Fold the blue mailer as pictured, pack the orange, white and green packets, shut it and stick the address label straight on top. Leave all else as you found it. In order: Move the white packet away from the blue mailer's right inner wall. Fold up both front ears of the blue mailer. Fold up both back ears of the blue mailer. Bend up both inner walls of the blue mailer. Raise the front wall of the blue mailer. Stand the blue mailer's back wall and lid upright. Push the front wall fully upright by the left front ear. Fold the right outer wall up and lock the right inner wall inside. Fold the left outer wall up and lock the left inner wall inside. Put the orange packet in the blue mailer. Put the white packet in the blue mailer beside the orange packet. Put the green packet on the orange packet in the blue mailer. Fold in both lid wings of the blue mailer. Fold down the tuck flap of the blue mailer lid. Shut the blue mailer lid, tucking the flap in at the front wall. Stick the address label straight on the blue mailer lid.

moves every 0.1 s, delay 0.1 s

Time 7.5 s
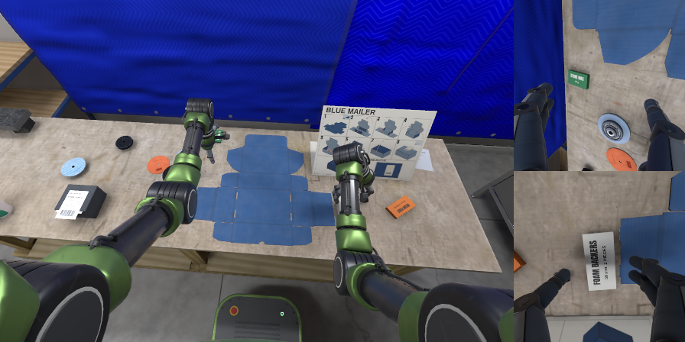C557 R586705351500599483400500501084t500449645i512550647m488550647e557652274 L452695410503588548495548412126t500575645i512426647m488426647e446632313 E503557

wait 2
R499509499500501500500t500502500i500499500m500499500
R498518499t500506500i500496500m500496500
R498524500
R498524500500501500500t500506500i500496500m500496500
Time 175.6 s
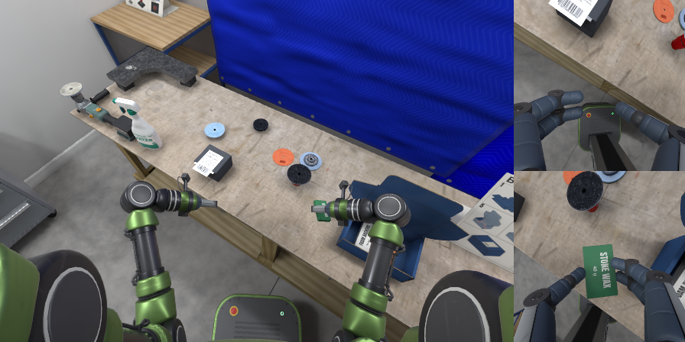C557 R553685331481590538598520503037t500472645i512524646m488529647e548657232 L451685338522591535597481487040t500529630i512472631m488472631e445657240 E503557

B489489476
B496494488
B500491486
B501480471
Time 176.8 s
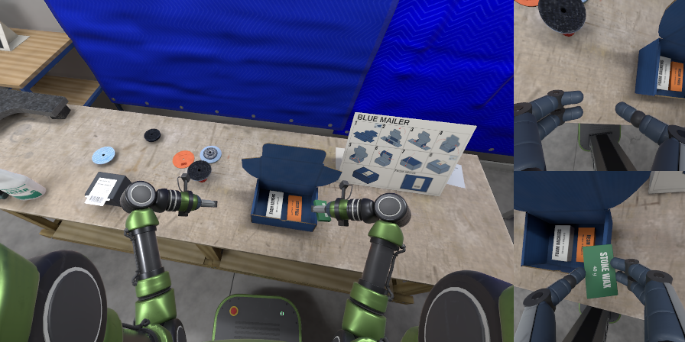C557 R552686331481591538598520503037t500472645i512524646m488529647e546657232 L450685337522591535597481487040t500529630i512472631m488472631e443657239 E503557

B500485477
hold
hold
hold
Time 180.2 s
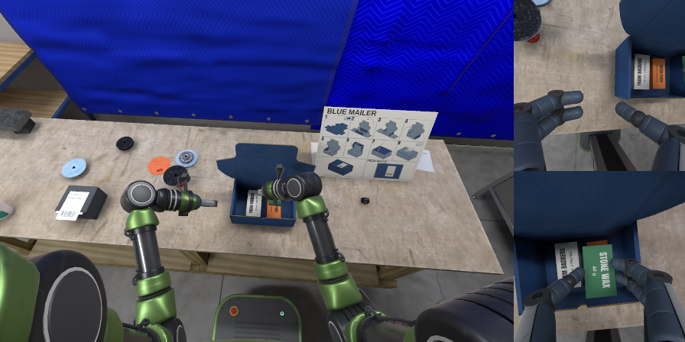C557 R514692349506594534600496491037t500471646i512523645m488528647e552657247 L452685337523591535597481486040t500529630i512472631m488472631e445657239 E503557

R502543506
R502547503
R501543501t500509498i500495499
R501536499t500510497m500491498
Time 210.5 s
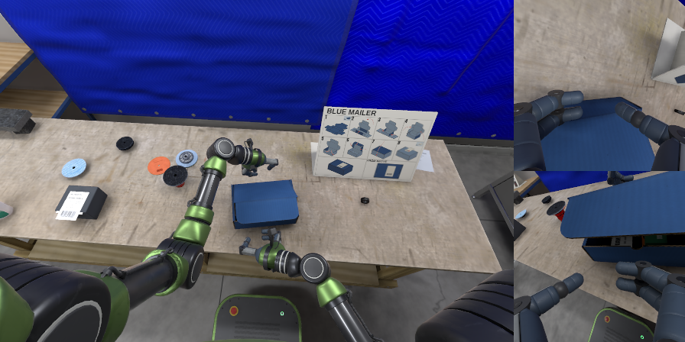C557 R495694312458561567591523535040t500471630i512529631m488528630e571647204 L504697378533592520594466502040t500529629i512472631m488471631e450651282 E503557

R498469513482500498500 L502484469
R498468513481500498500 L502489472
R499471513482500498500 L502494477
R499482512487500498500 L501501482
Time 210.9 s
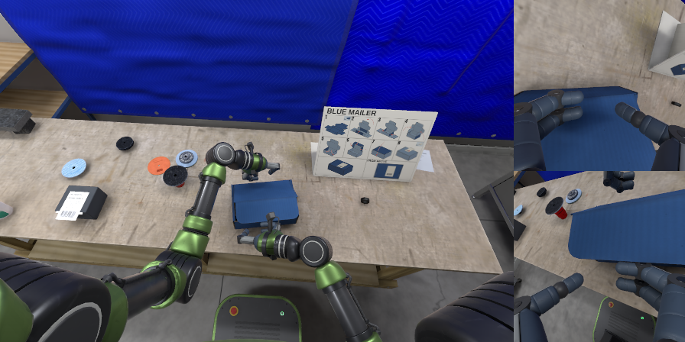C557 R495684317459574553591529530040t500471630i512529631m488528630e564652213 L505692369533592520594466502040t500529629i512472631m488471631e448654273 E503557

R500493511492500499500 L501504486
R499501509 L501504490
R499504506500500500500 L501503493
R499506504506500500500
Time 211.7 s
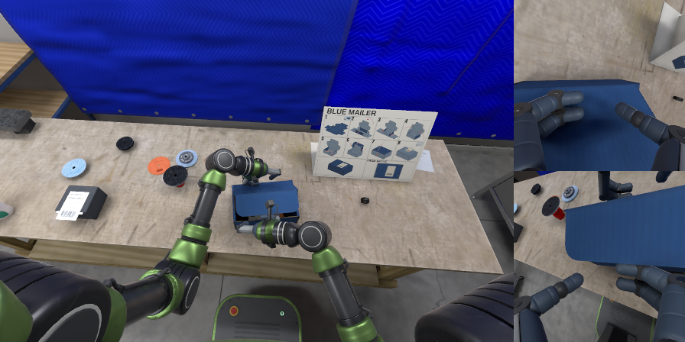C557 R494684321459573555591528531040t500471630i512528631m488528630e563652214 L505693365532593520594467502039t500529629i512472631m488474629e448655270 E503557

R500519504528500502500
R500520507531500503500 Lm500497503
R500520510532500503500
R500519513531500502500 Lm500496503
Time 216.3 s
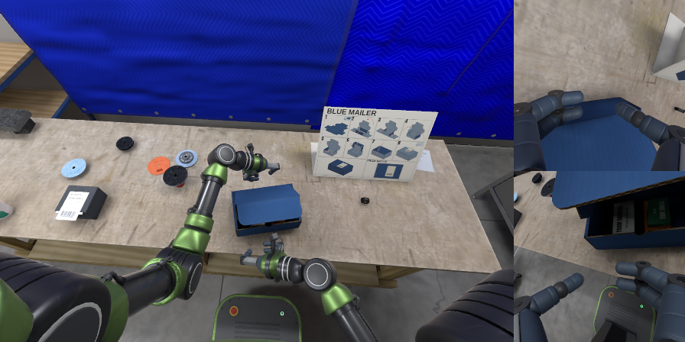C557 R497693302459574554591528531040t500471630i512528630m488528631e574644200 L505697373532593520594466505040t500529629i512472631m488471631e449653277 E503557

hold
L500499498
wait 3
Ri500500501
Rt500494506i500505506m500505505
Rt500479515i500519515m500519514
Rt500464516i500535516m500535516
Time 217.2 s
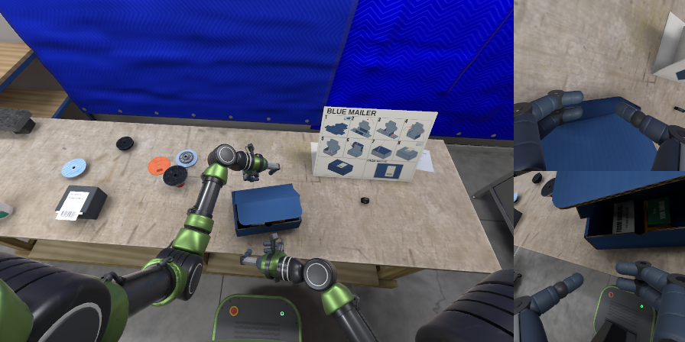C557 R497693302459574554591528531042t500470631i512529632m488529632e574644201 L505697373532593520594466505040t500529629i512472631m488471631e449653277 E503557

Rt500464510i500538509m500538510
Rt500477503i500526502
Rt500487499i500513499m500513499
hold
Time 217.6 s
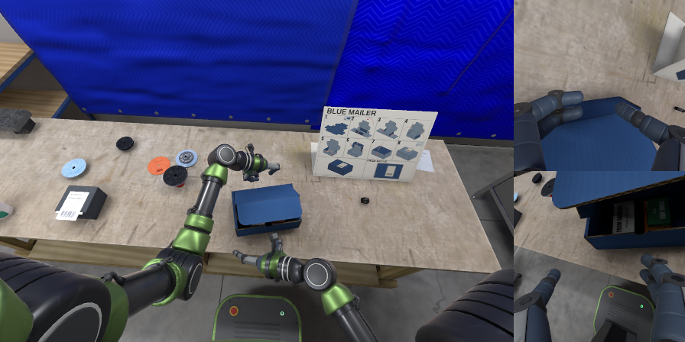C557 R497693302459574554591528531125t500429646i512572647m488572647e574644201 L505697373532593520594466505040t500529629i512472631m488471631e449653277 E503557

Rm500501500
R500497498499501500500t500504500i500495500m500495500 L500500499
R501480497491509501500t500512500i500488500m500488500 L503503498501499500500
R503459496482519502500i500488500m500488500 L507506497501498500500
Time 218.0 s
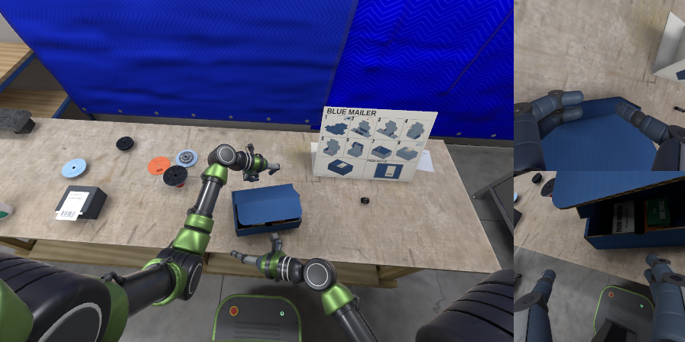C557 R497692301460575553591529528121t500430646i512568647m488568647e574644200 L505697373532592520594466505040t500529629i512472631m488471631e449653277 E503557

R505442496474527503500t500510500i500489500m500489500 L510509495
R505436498471531504500t500510500i500489500m500489500 L511510495500497500500
R505441509470533504500t500511500i500489500m500489500
R503451522469534504500t500510500i500489500m500489500 L504504497
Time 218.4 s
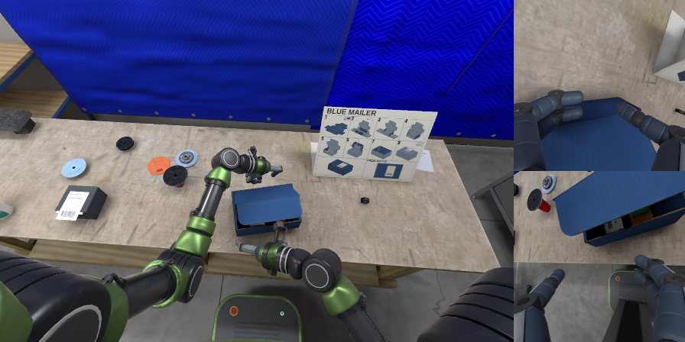C557 R499675301471587540594534492093t500444646i512554647m488554647e576646205 L508700372532592521594466507040t500529629i512472631m488471631e450653276 E503557

R501464542469534504500t500510500i500489500m500489500
R499477557469533504500t500500499i500499500m500500499
R497491568474529503500t500505500i500496500m500496500
R496502569479523503500t500502500i500497500m500497500
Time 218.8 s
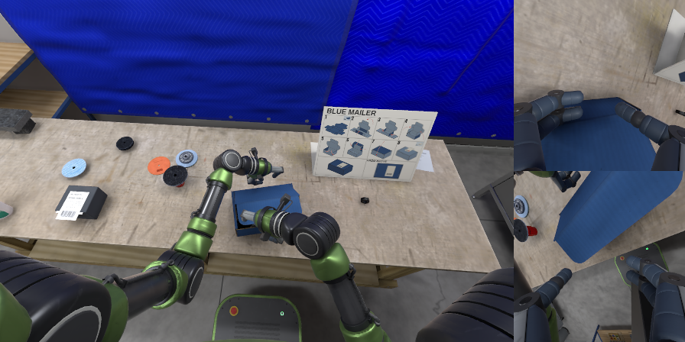C557 R499666316478596519582529451080t500450646i512547647m488548647e561655226 L509701371532592521594466508040t500529629i512472631m488471631e450653275 E503557

R497505552487515502500t500505500i500495500m500495500
R498503529493508501500t500501500i500499500m500499500
R500501511t500509499i500493499m500493499 L501499498
Rt500502500i500499500m500499500
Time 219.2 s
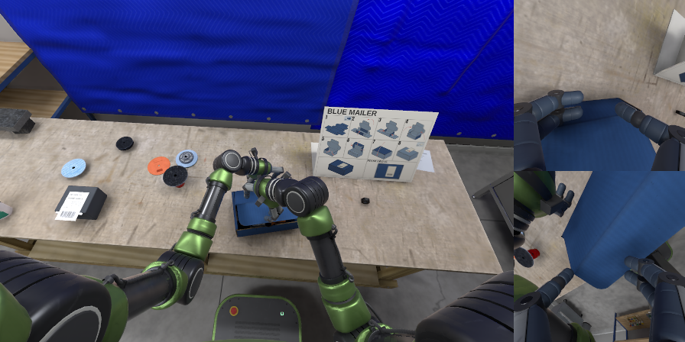C557 R499668328478597511574523437070t500455646i512543647m488543647e554657240 L509701371532592521594466508040t500529629i512472631m488471631e450653274 E503557

Rt500507500i500494500m500494500
Rt500498500i500502500m500502500
hold
hold
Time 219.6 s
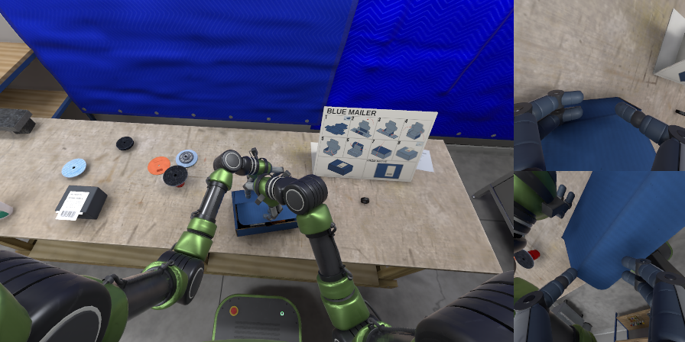C557 R499668329478597511574523437064t500459646i512540647m488540646e554657241 L509701371532592521594466507040t500529629i512472631m488471631e450654275 E503557

L500500500
L500499500
R500500498 L500499500
hold
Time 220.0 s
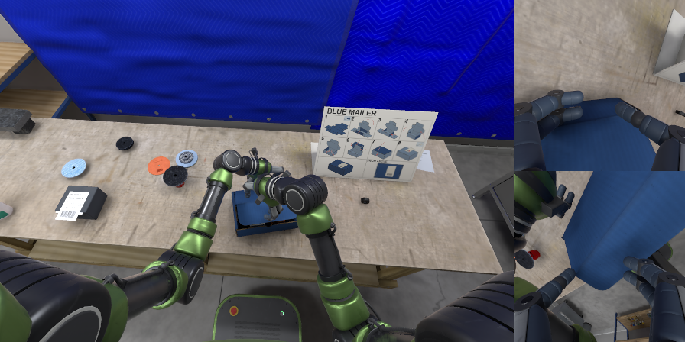C557 R499668329478597511574523437068t500456645i512542646m488542646e554657240 L509701371532592521594466508040t500529629i512472631m488471631e450653275 E503557

hold
R499506499 L500503496
R499512498 L501505493
R500516497503501500500 L501506491
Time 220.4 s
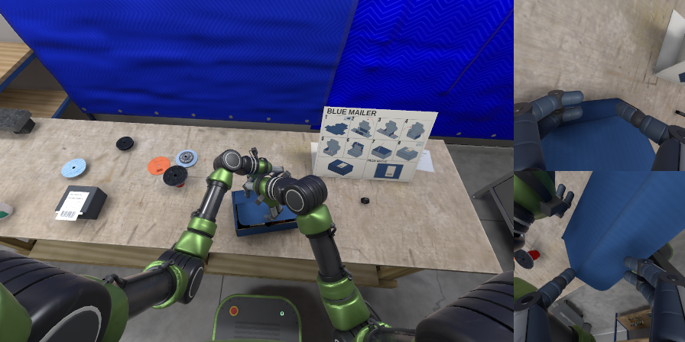C557 R499669329479597511574523437069t500456645i512542646m488542646e554657240 L509702371532592521594466508040t500529629i512472631m488471631e450654275 E503557

R500516496506501501500 L502504492
R501516496510500502500 L501502494
R501517496513500502500
R500518498513500502500
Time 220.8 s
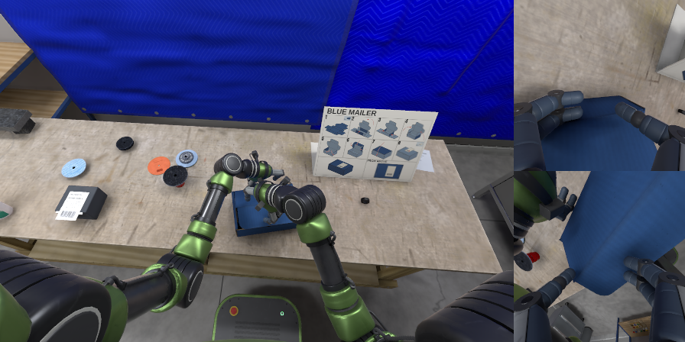C557 R499675328477596519574529439069t500456645i512543646m488542646e557657233 L509703369532592521594466508040t500529629i512472631m488471631e450654273 E503557

R500519501512500502500
R499519505506500501500
R499519508499500500500
R498518510492500499500i500500501
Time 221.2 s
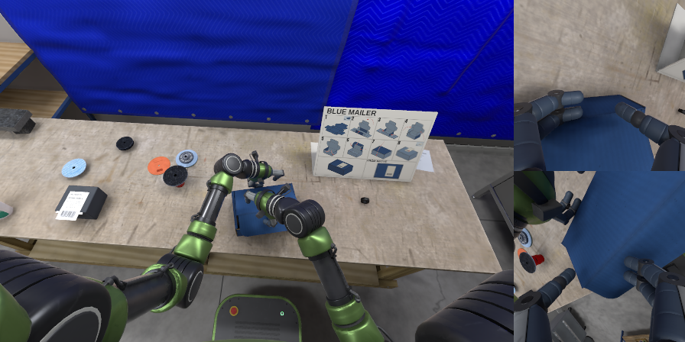C557 R499680329476593527573535442069t500456645i512543646m488542646e559656228 L509703369532592521594466507040t500529629i512472631m488471631e450654274 E503557

R498518510489500498500 Lm500501499
R499518506
R500517501i500497500
R500513498499500500500i500496500 L500499498500500500500
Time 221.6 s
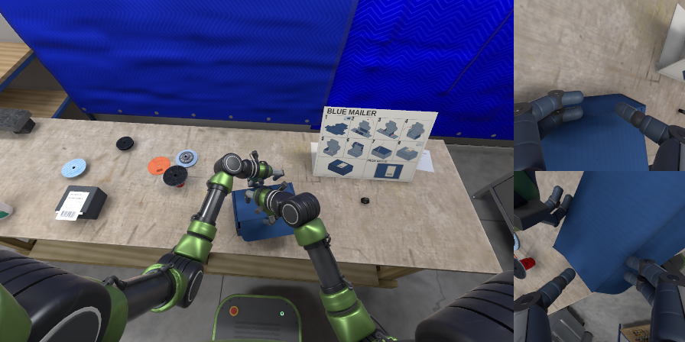C557 R499686331478596517574528438071t500456645i512546647m488542646e557657233 L509703369532592521594466507039t500529629i512472631m488472630e450654273 E503557

Ri500494500
R500503498
Ri500493500
Ri500492500
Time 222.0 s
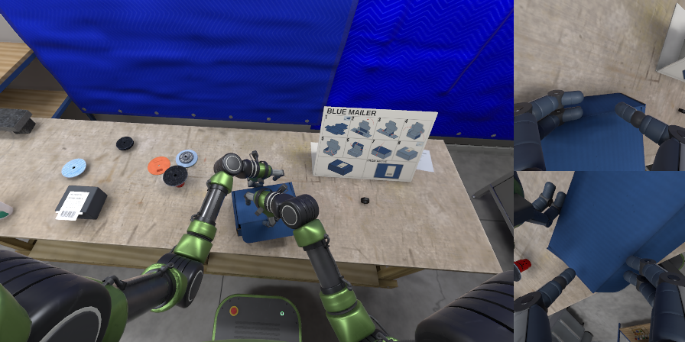C557 R499688331478596517574528438070t500456645i512546647m488542646e557657233 L509703369532592521594466507040t500529629i512472631m488472630e450654274 E503557

Lm500501500
R499498500t500495500i500497500m500505500
R501488499t500492500i500501500m500508500 L500500499
R502476499501498500500i500502500 L500500501
R503465497503495499500i500502500 L503502504500498500500
R502460494505491497500i500503500 L506504506500497500500
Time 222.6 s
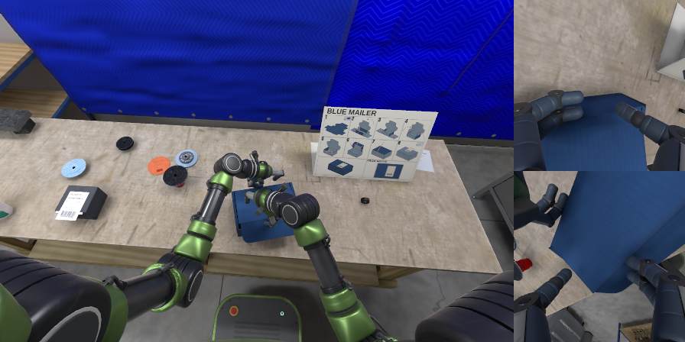C557 R499686331478596518574528439080t500450645i512546647m488549646e557657233 L509703369532592521594466507039t500529629i512472631m488472631e450654274 E503557

R499458490510483495500i500503500
R497460485514476492500i500503500
R497469479519469491500
R499481472522466490500
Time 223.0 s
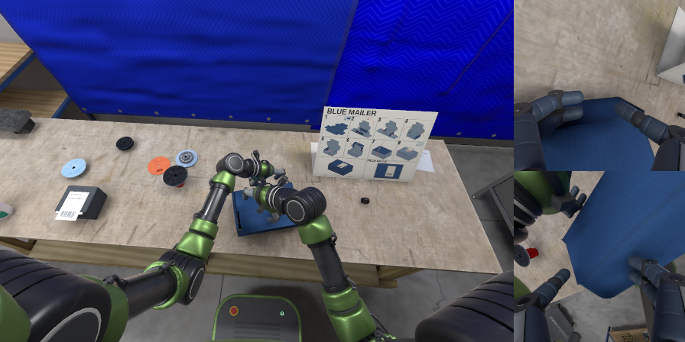C557 R499673329480595522583529452084t500449645i512549647m488550646e556657234 L511704371531593521594466509039t500529629i512472631m488472631e450653275 E503557

R502495467525465491500 L500499499
R505504463526465491500
R508510461527465492500
R508512463526467493500
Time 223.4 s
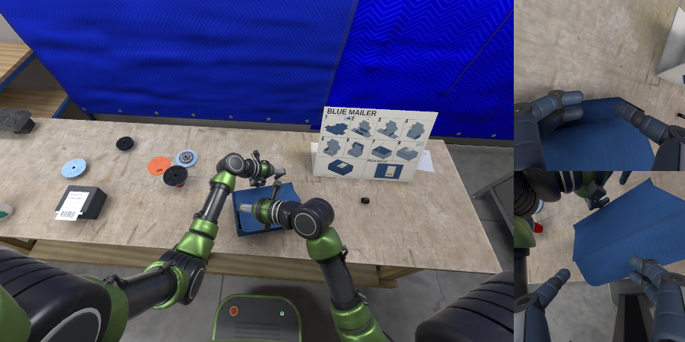C557 R499669321479590538596526492084t500449645i512550647m488550646e561655224 L511704371531593522594466509039t500529629i512472631m488472631e451653275 E503557

R506509472519475495500
hold
hold
hold
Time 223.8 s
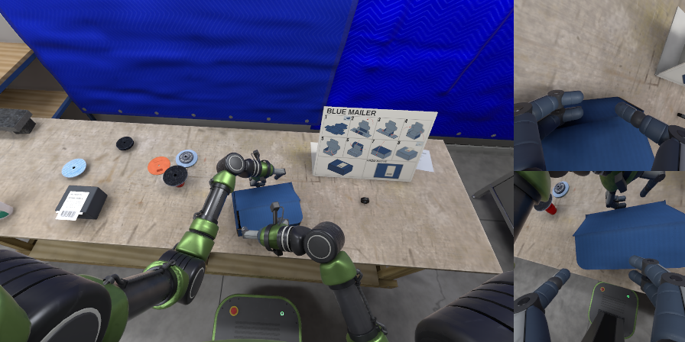C557 R501672312471582550595518526084t500449645i512550647m488550646e566651211 L511704371531593522594466509039t500529629i512472631m488472631e450653276 E503557

hold
hold
hold
hold
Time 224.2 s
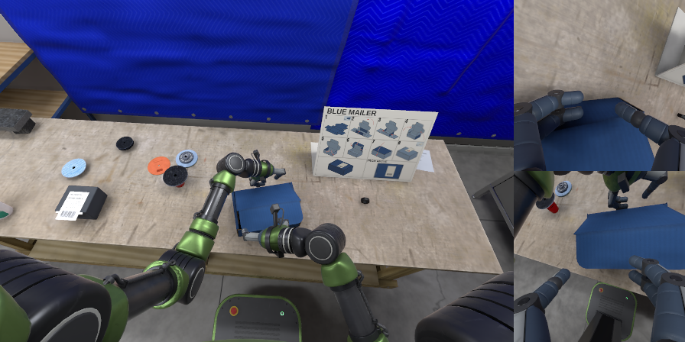C557 R501673311471581550595517528084t500449645i512550647m488550646e566650210 L511704371531593522594466509039t500529629i512472631m488472631e451653275 E503557

L500499498
R500500498 L500499498
hold
hold
hold
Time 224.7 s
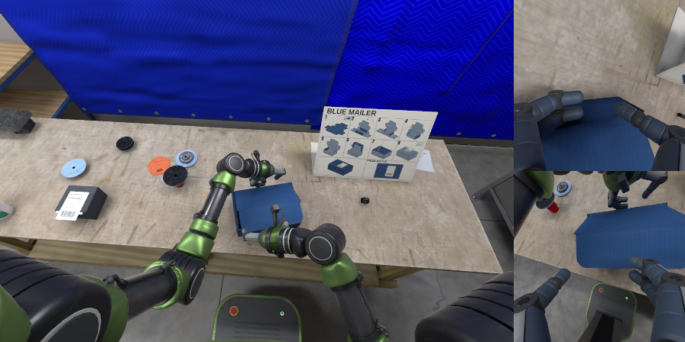C557 R501673311471581550595517528084t500449645i512550647m488550646e566650210 L511704371531593522594466509039t500529629i512472631m488472631e450653275 E503557

R501505498503500500500 L500499496
R501512498505500500500 L501500495
R502518498506500501500 L501500494
R502519498506500501500 L501499495
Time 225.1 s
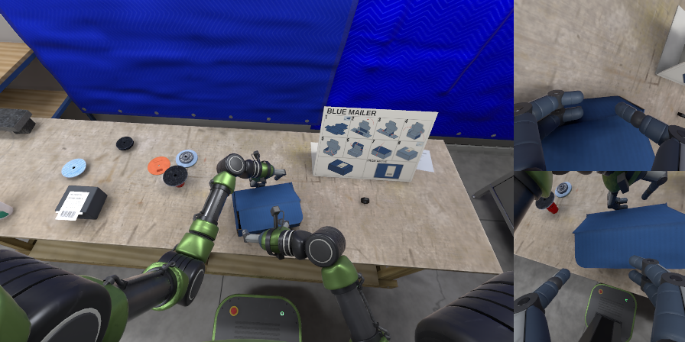C557 R502675311470579553594516528084t500449645i512550647m488550646e567649208 L511704370531593522594466509039t500529629i512472631m488472631e450654274 E503557

R502518500506500501500
R501516503507500501500
R500513503508500501500
R499511502510500502500
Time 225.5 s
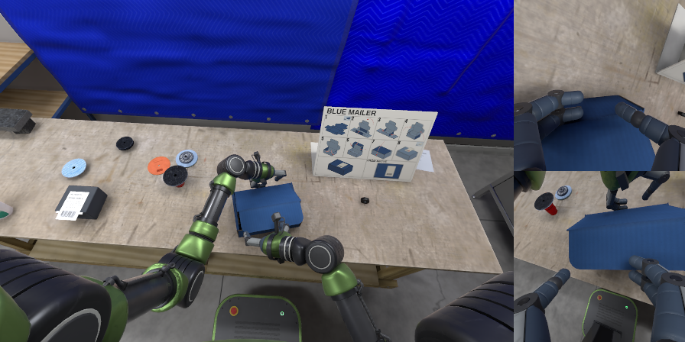C557 R502680312469575558594516529084t500449645i512550647m488550646e568648205 L511704369531593522594466509039t500529629i512472631m488472631e450654274 E503557

R499510500511500502500
R499511499513500503500m500501501 Lm500499500
R499514499518500503500
R499518500523500504500
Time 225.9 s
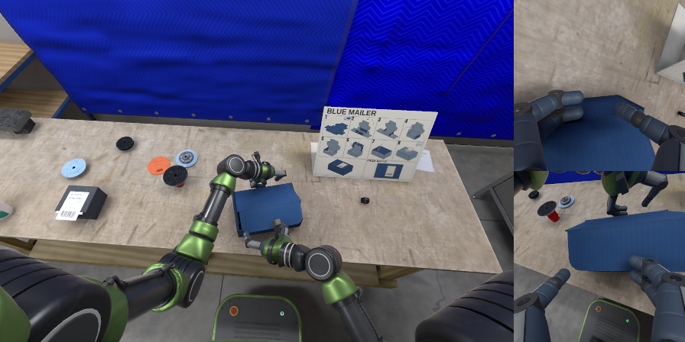C557 R501683313467566568594514532085t500449645i512550647m488551647e571645201 L511704369531593522594466509040t500529629i512472631m488472631e450654274 E503557

R500521502527500504500
R500522505527500504500m500499500
R500521507527500504500 L499500499500499500500
R500520509525500504500 Lm500501500
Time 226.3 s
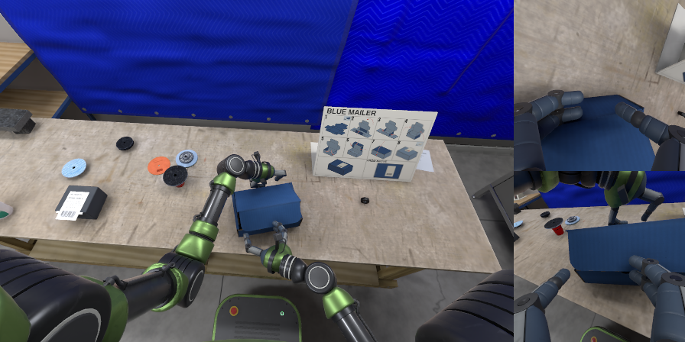C557 R501689314464543583593509535084t500449645i512550647m488551647e574644200 L511704370531593522594466509040t500529629i512472631m488471631e450654274 E503557

R499518511524501504500
R499517513522501503500 L500499498
R498514515520501503500 L500499498
R497510516515501504500
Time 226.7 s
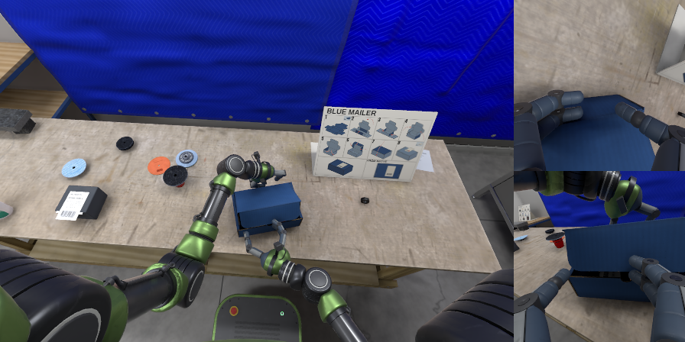C557 R501695318464521591593504536084t500449645i512550647m488550647e572646204 L511704370531593522594466510040t500529629i512472631m488472631e450654274 E503557

R497501514498504508500
R496492511479507513500
R496484509468511522500
R497479509465514531500
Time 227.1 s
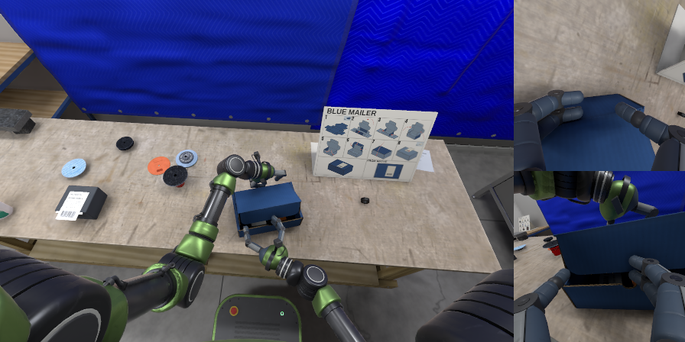C557 R500694322467527591594518529084t500449645i512550647m488551647e572648206 L511704369531593522594466510040t500529629i512472631m488472631e450654274 E503557

R498477510466517537500
R500478511467518539500
R501482511470516533500
R502486510473513525500
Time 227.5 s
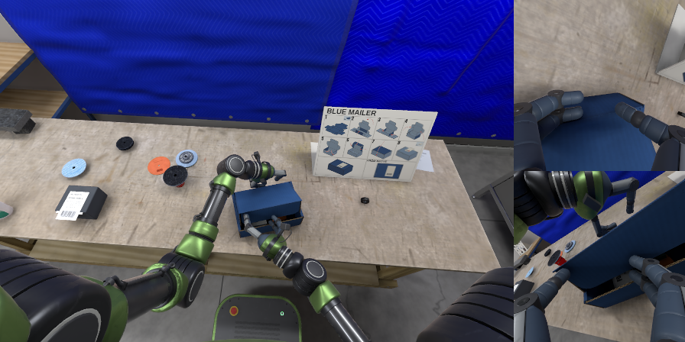C557 R500689325469544585584554503085t500448645i512550647m488551647e574648207 L511704370531592522594466510040t500529629i512472631m488472631e450654274 E503557

R502489510475510518500i500501500
R502491510476508513500
R501493510478506508500t500503501
R501496509480505504500t500506501
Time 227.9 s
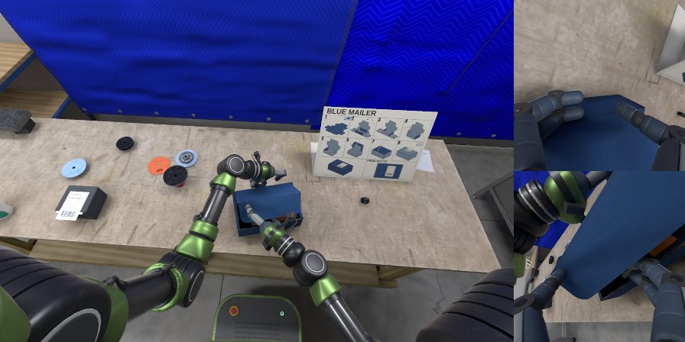C557 R500685328466560572570567477091t500442644i512551647m488551647e571648208 L511704370531592522594466509039t500529629i512472631m488473631e450654274 E503557

R501499509481504500500t500509502
R502503509481504499500t500511502 Lm500498500
R503505509480504497500t500513502 Lm500497500
R503508511474503495500t500516502 Lm500496500
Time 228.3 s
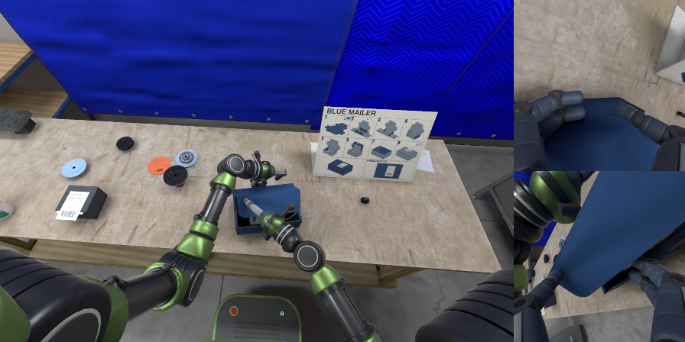C557 R499683329466571561569563464095t500438644i512551647m488551647e568650212 L512704370532592522594466509038t500529629i512472631m488476630e450654275 E503557

R502511514466502492500t500519502 Lm500495501
R503515516458501488500t500522502 Lm500493501
R505518517453500485500t500526503
R506517514459501486500t500528503 Lm500489501
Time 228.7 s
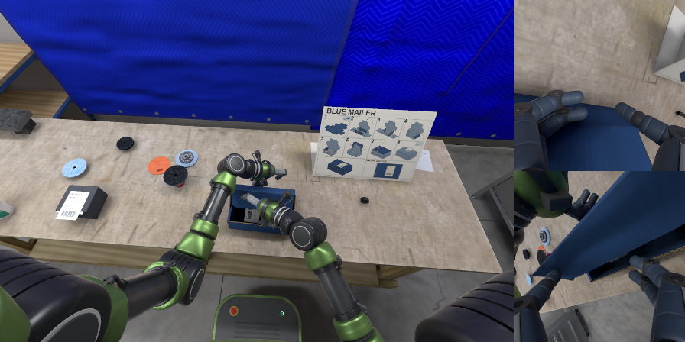C557 R499687332470590532574543448082t500451645i512551647m488551647e559655226 L512704370532592522594466509038t500529629i512472631m488475630e450654275 E503557

Rt500514500
Rt500505500 Lm500494500
Rt500498500
Rt500494500
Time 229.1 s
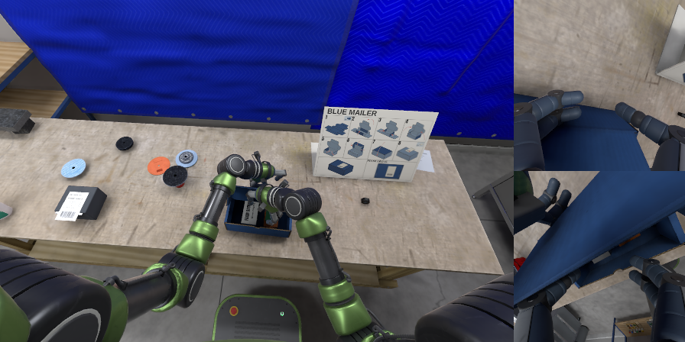C557 R500688333477597512576525440069t500464646i512551647m488551647e555657235 L512704369531593521594466510041t500529629i512472631m488469631e450654273 E503557

R501499499499501499500t500491500 Lm500499500
Rt500489500
Rt500489500 Lm500501501
Rt500489500 Lm500502501
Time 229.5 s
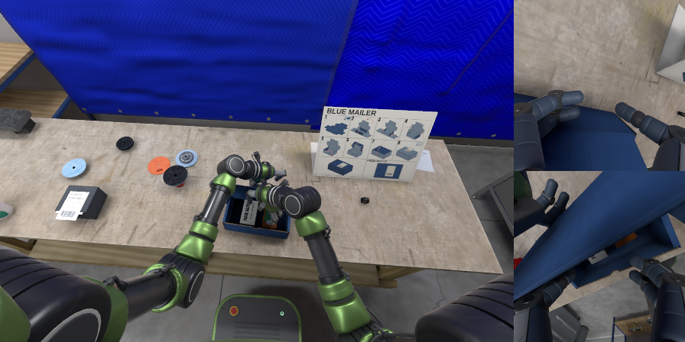C557 R500688333478597511576524439077t500456646i512551647m488551647e555657237 L511704369531593522594466510042t500529629i512472631m488468631e450654274 E503557

Rt500491499 Lm500503500
Rt500492499 Lm500504500
Rt500493499
Lm500503500
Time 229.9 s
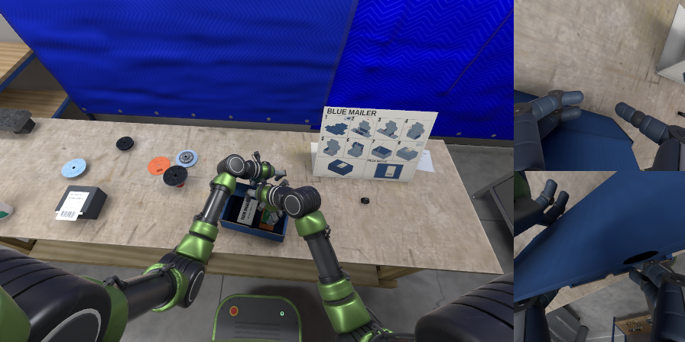C557 R500688333478597511576524439086t500448645i512551647m488551647e555657237 L511704369531593521594467510040t500529629i512472631m488470631e450654274 E503557

hold
Lm500502500
Rt500494500i500503500m500503500 Lm500502499
R499498497501500499500t500485499i500511500m500512500 Lm500502499
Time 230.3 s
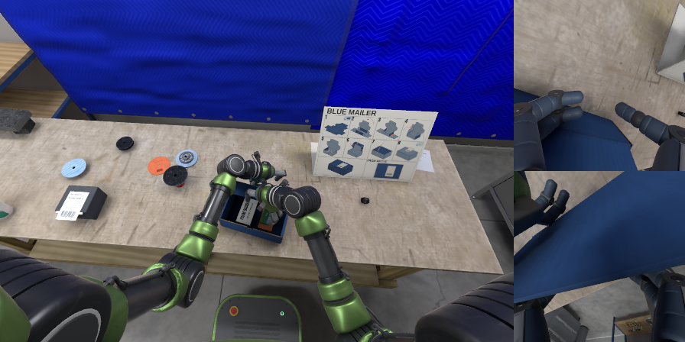C557 R500688333478597511576524439087t500446645i512551647m488551647e555657237 L511704369531593521594467510040t500529629i512472631m488472631e450654274 E503557

R498495493503500499500t500474497i500519500m500518500
R496492487506500498500t500472495i500519500m500519500
R494489482508500498500t500479495m500513499
R492489477509500497500t500491498i500506500
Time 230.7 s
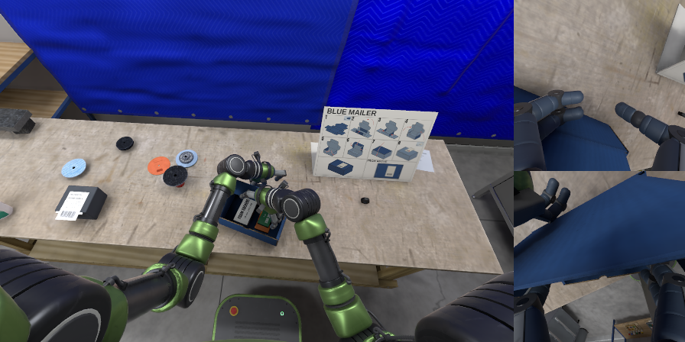C557 R499686330480597515577525441126t500418642i512572647m488572647e556657234 L511704369531593521594467510039t500529629i512472631m488473630e450654273 E503557

R491489473511501497500t500498500
R490489469512501496500t500501501m500501500
R490489465512501496500t500503502
R489488462511500496500t500505502
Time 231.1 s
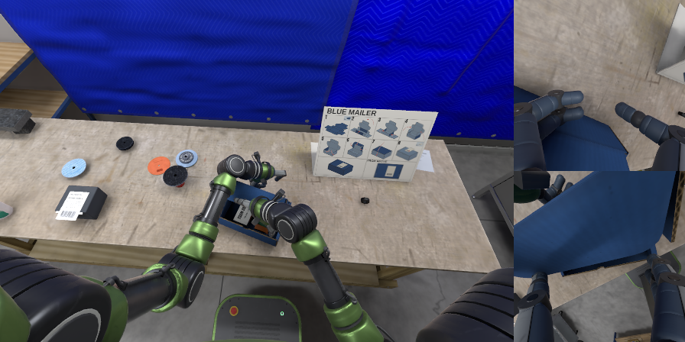C557 R496683322484595527577529443126t500417642i512575647m488574646e563655226 L511704369531593521594467510039t500529629i512472631m488473630e450654273 E503557

R488487460510500497500t500505502 Lm500500501
R488485461509499498500t500506502 Lm500499501
R489483463508499498500
R492486472t500503501 Lm500499500
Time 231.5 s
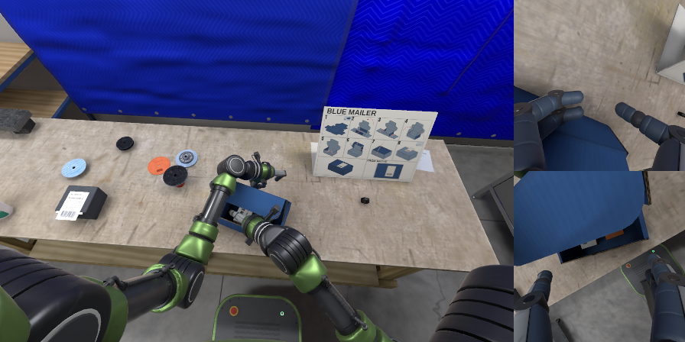C557 R493679311487592536578532447126t500424645i512575647m488574646e574653222 L511704369531593522594466510039t500529629i512472631m488473631e450654274 E503557

R495491483
hold
hold
hold
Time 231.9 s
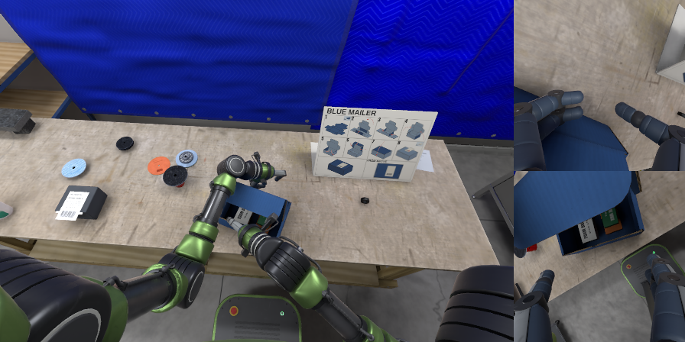C557 R492676307487592538579533448126t500425645i512575647m488574646e577652223 L511704369531593522594466510039t500529629i512472631m488472631e450654273 E503557

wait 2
R493520500499498495500 L490499507495504502500t500503501i500498500m500498500
R487540502498496490500 L481500516489507504500t500511510i500489509m500489509
R482557505497493485500 L473499524484510505500t500515516i500483516m500482516
R481563508497493484500 L470500526482511506500t500525514i500477514m500477514
